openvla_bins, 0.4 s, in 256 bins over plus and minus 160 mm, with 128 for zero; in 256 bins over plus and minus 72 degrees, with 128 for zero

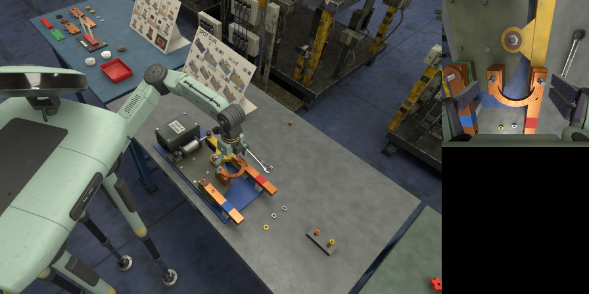R 34 58 1104, 0 62 78, 73 -54 43, 120. Base. Camera 1005, 0 -62 -79

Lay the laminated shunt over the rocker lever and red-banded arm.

147 169 75 128 103 96 255 128 128 128
